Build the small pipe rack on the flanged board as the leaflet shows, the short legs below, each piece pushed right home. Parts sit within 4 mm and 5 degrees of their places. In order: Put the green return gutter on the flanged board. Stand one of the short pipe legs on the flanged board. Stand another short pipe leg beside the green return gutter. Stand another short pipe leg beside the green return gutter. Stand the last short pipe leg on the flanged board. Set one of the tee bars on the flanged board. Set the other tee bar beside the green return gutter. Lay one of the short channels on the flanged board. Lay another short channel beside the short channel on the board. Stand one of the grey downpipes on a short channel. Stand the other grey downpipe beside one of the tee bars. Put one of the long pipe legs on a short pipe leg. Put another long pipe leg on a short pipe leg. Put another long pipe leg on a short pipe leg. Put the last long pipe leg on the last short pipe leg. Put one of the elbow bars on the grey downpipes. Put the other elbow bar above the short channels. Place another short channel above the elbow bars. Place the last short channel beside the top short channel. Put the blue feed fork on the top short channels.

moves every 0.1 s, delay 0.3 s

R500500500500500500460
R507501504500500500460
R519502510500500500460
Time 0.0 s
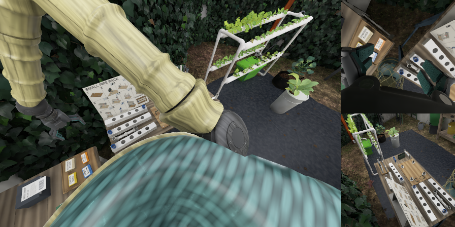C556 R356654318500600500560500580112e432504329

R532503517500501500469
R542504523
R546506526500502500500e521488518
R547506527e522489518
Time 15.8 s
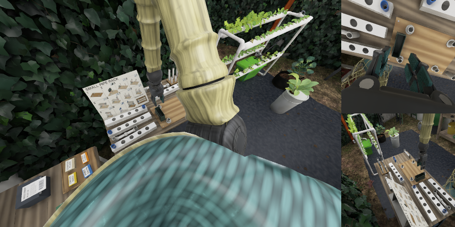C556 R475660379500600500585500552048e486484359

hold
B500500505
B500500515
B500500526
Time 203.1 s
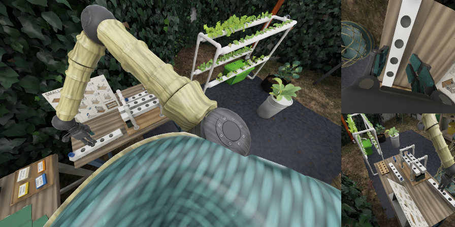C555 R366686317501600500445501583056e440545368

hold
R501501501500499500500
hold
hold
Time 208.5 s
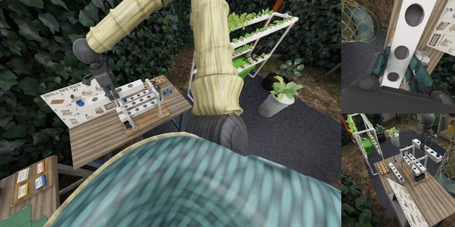C556 R421618360499600499447500585046e525513391

R539511531e554524502
R530513524e544522501
R516515513501501499500
R503514504
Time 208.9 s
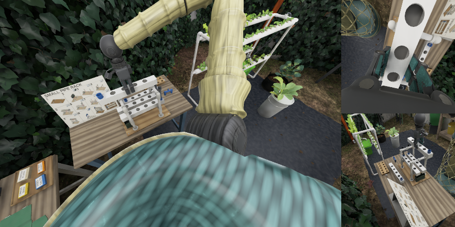C556 R440622374499600499448501585046e547523393

R497510500
R497505499
hold
hold
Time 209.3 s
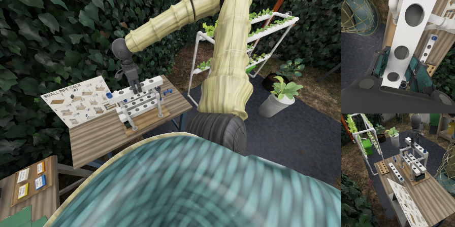C556 R443627376500600500449500586046e552526394

R501502503
hold
hold
hold
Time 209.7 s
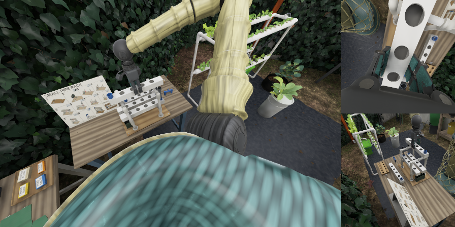C556 R444627377500600500449500586046e553527394

R497500499
R497501499
R497501499
R497501499
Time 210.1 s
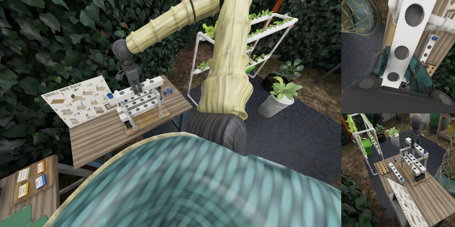C556 R444627377500600500449500586046e553527395

hold
hold
hold
R499508501
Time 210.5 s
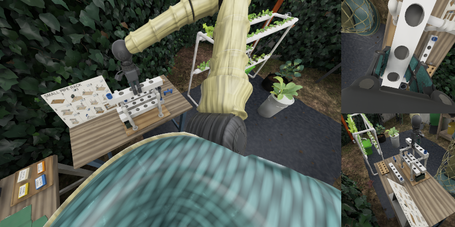C556 R443627376500600500449500586046e552526395

R498515501500499500500
R498517500
R499515500
R499514501e505508502
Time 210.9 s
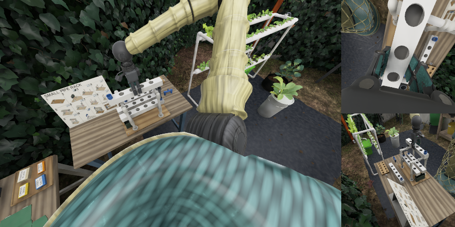C556 R443630376500600500448500586046e550527395

R499513501
R499508501
hold
R499503500
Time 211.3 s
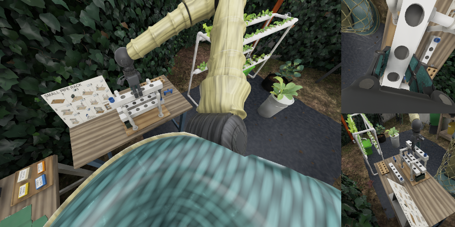C556 R443636376500600500448500585046e548529396

hold
R500504501500500499510
R500504501500500499506
hold
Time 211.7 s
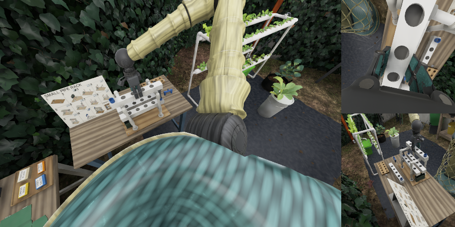C556 R443636376500600500448500585046e548529397

hold
hold
hold
hold
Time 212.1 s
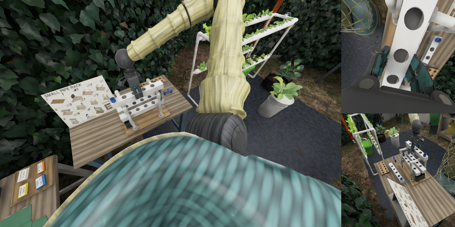C556 R443637376500600500448500585052e548529397

hold
R499502502
R500502502
hold
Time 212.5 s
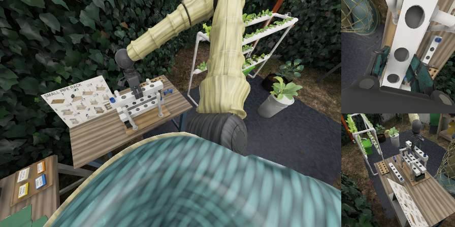C556 R443637376500600500448500585052e548529397

hold
R499501501
hold
R499500501
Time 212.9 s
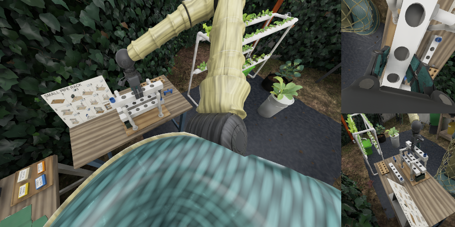C556 R443637377500600500448500585052e548529397

R499489501
R498477502
R494473515
R491478531e513500497
R487490544e506506501
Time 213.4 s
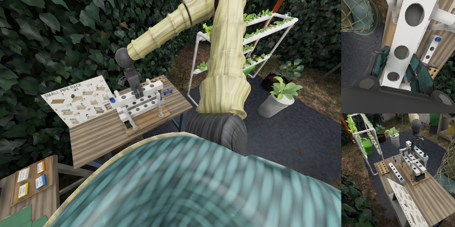C556 R443633377500600500448500585052e550527395

R485502552500499500504e498505502
R484508554e493504503
R484511552500499500500e491505504
R485515550e488507505
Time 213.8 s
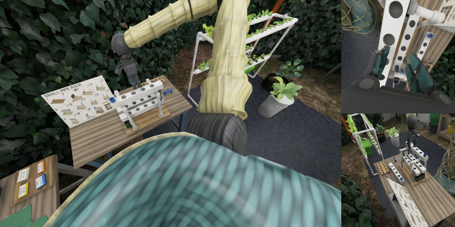C556 R439625391500600500448501585052e549528396

R486521549501499500500e487508505
R487529546e485511506
R488536541501499501500e484515507
R489544533501499501500e484517507
